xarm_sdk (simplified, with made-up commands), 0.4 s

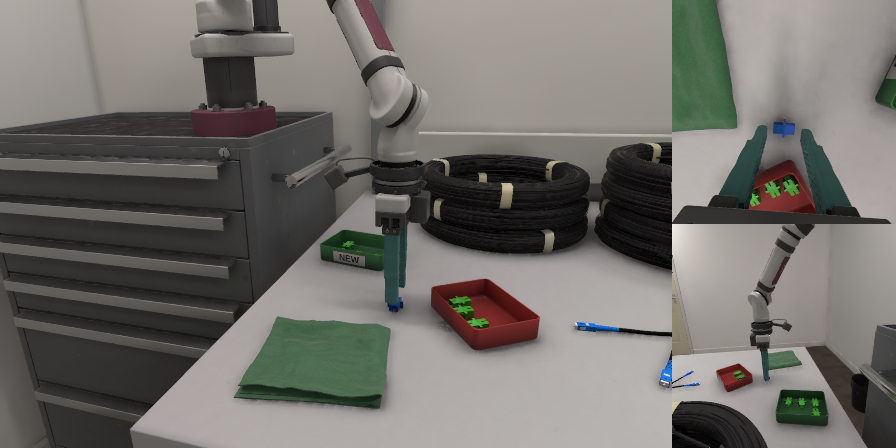R 490 60 793, 0 0 -100, -69 73 0, 39. Camera 978 -285 1085, -84 44 -32, 47 88 -3
arm.set_servo_cartesian([489.7, 60.5, 792.9, 180.0, -0.3, -136.6])
arm.set_gripper_position(415)

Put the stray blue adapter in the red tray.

arm.set_servo_cartesian([489.5, 60.4, 773.3, 180.1, -0.2, -135.9])
